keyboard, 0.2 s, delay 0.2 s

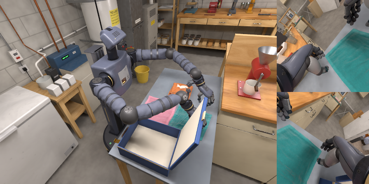R 296 748 556, 1 100 -1, 88 -1 -47, 39, tips 15 20 124, 21 73 126, 4 74 125, -13 74 122, -28 76 110. L 401 748 725, 1 100 -1, -67 1 74, 38, tips 15 -20 124, 21 -73 126, 4 -74 125, -13 -74 122, -28 -76 110. Base. Camera 854, -6 64 77, 100 9 0

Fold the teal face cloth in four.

R> d6 f9 s5 e1 x1 L> d8 f9 s6 x1
